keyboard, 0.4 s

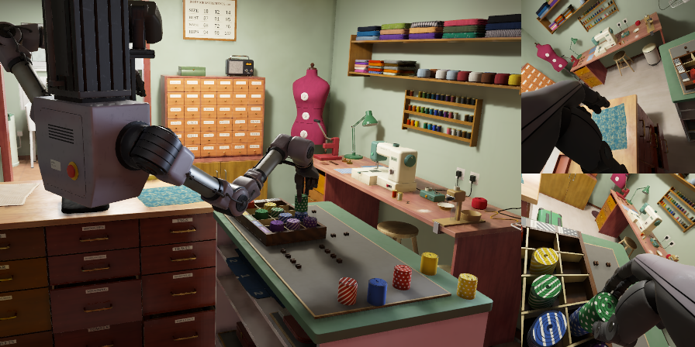R 165 502 1695, -1 100 -1, 32 1 95, 37, tips 15 21 124, 23 73 125, 5 72 125, -12 42 56, -28 39 51. L -493 167 1870, 0 100 0, -64 0 -77, 96, tips 15 12 123, 26 -105 124, 5 -106 125, -16 -106 122, -40 -102 103. Base. Camera 1545, 1 24 97, 100 -3 0

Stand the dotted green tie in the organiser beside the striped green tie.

R> a22 f12 w56 e2 x15
